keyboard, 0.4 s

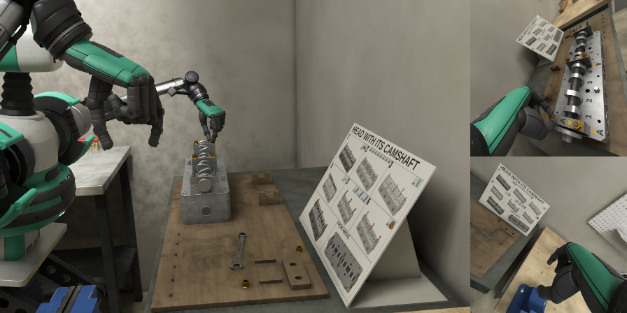R -150 125 590, 0 100 0, 100 0 7, 30, tips 15 16 125, 15 78 126, 6 44 74, -10 40 66, -22 39 59. L -97 329 1505, 4 100 -4, -69 6 72, 2, tips 16 -35 123, 16 -58 124, 6 -44 66, -9 -41 58, -21 -41 53. Base. Camera 1341, -1 26 97, 100 5 0

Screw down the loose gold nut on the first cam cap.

L> r1 e2 x2 thumb -1 6 2 index -1 -7 3 middle 0 -1 -3 ring -1 -3 -2 little 0 0 -1
